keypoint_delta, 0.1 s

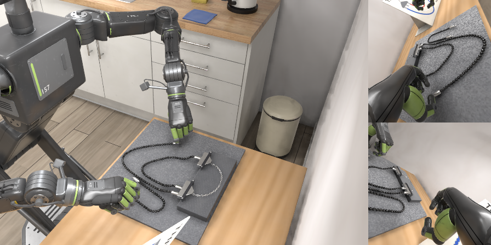R -124 733 539, 52 86 0, 82 -50 28, 9, tips 17 29 106, 18 64 108, 6 43 74, -10 40 66, -21 39 60. L -8 800 869, 9 100 -3, -10 3 99, 9, tips 18 -30 106, 18 -64 108, 6 -44 74, -10 -40 66, -21 -39 60. Base. Camera 830, 1 64 77, 100 -2 0

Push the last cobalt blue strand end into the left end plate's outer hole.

R500500500497503498504498501t500500500i500500500m500500500l500500500 L499501505501499504502501513t500500500m500499500r500500499l500499500 B500500500
